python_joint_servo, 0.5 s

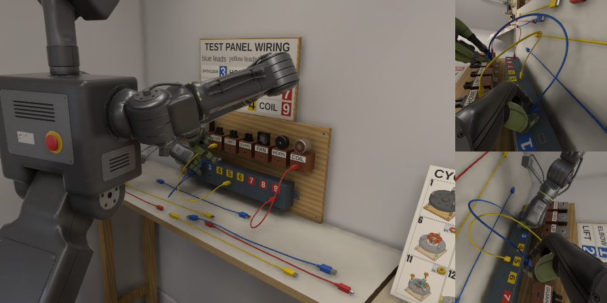R joints 111 39 -127 139 25 -75 54, 441 -151 169, 53 -46 -71, 65 76 0, 4, tips 14 33 125, 16 59 127, 7 45 63, -10 43 56, -22 42 51. L joints 95 20 -128 85 6 8 30, 555 -33 69, 64 -27 -72, 39 92 0, 2, tips 16 -35 123, 16 -59 126, 7 -45 63, -10 -43 56, -22 -42 51. Torso joints 416. Base. Camera -579 -670 509, 88 40 -27, 42 -91 1
right.servo_j([1.940, 0.685, -2.212, 2.426, 0.439, -1.306, 0.947])
right.gripper.move(0.004)
right.move_thumb(0.014, 0.033, 0.125)
right.move_index(0.016, 0.059, 0.127)
right.move_middle(0.007, 0.045, 0.063)
right.move_ring(-0.010, 0.043, 0.056)
right.move_little(-0.022, 0.042, 0.051)
left.servo_j([1.656, 0.342, -2.229, 1.477, 0.105, 0.141, 0.522])
left.gripper.move(0.002)
left.move_thumb(0.016, -0.035, 0.123)
left.move_index(0.016, -0.059, 0.126)
left.move_middle(0.007, -0.045, 0.063)
left.move_ring(-0.010, -0.043, 0.056)
left.move_little(-0.022, -0.042, 0.051)
torso.move(0.416)
base.move(0.000, 0.000, 0.000)

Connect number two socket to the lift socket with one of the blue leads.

right.servo_j([1.940, 0.685, -2.212, 2.427, 0.439, -1.308, 0.948])
right.gripper.move(0.000)
right.move_thumb(0.016, 0.044, 0.122)
right.move_index(0.018, 0.048, 0.123)
right.move_little(-0.021, 0.041, 0.051)
left.servo_j([1.655, 0.341, -2.226, 1.470, 0.105, 0.141, 0.521])
left.gripper.move(0.010)
left.move_thumb(0.016, -0.028, 0.123)
left.move_index(0.015, -0.067, 0.125)
left.move_middle(0.007, -0.045, 0.064)
left.move_ring(-0.010, -0.043, 0.057)
